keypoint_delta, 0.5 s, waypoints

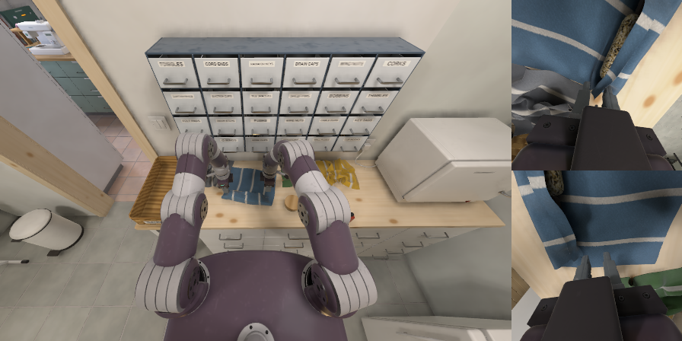R 68 787 506, 0 100 1, 3 -1 100, 26. L -159 789 499, 0 100 0, 3 0 -100, 26. Base. Head 0 52. Camera 830, 0 78 62, 100 0 0

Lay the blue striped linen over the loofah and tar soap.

R502470485488503534509491530 L502469486509504536489492532 B500500500 E501500
